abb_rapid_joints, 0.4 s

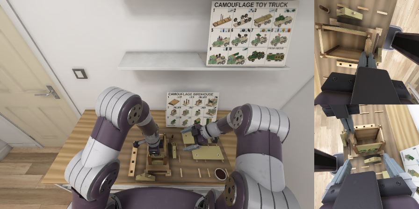R joints 19 4 53 93 53 55 -154, 391 -149 244, 9 67 -74, 99 1 13, 94. L joints -28 28 9 124 22 17 -82, 341 9 189, 0 -12 -99, -100 -1 0, 7. Torso joints 786. Base. Camera 25 0 867, 73 1 -69, 2 -100 0
T_ROB_R: MoveAbsJ [19.4,3.6,53.1,93.0,53.4,55.5,-154.5], vmax, fine, tool0;
T_ROB_R: g_MoveTo 94.0;
T_ROB_L: MoveAbsJ [-28.5,27.7,9.3,124.0,21.9,16.8,-82.0], vmax, fine, tool0;
T_ROB_L: g_MoveTo 7.3;
Set_torso [786.5];
Set_base [0.0,0.0,0.0];

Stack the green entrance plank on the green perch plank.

T_ROB_R: MoveAbsJ [19.2,4.4,52.7,92.8,53.6,55.7,-152.5], vmax, fine, tool0;
T_ROB_L: MoveAbsJ [-28.4,28.2,9.8,123.7,22.8,16.1,-83.2], vmax, fine, tool0;
T_ROB_L: g_MoveTo 0.0;
Set_base [-0.1,0.0,0.0];
